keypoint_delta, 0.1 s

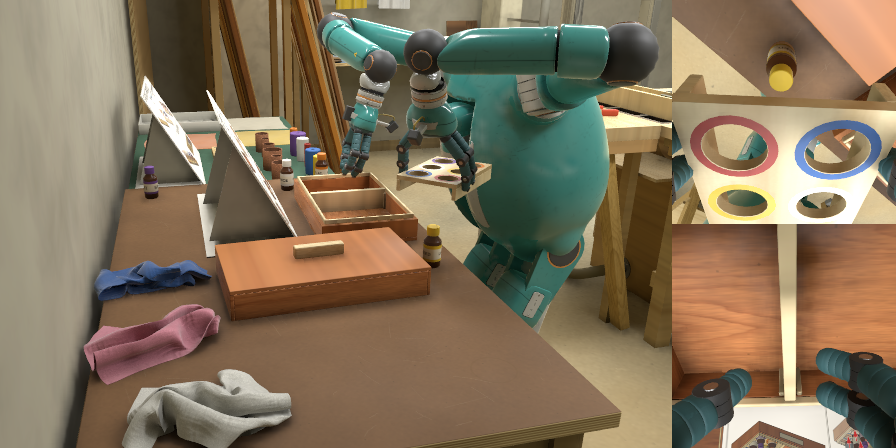R 27 388 1441, -30 95 -7, 24 1 -97, 39, tips 0 -29 145, 12 27 146, -12 27 146. L 182 321 1143, 16 95 28, -84 -2 54, 111, tips 0 65 146, 12 -63 147, -12 -63 147. Base. Camera 502, 0 34 94, 100 0 0

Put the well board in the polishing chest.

R499477513499500505503501497t500499500i500500500m500500500 L466502533527498500486499494t500473502i500521502m500521502 B500500500
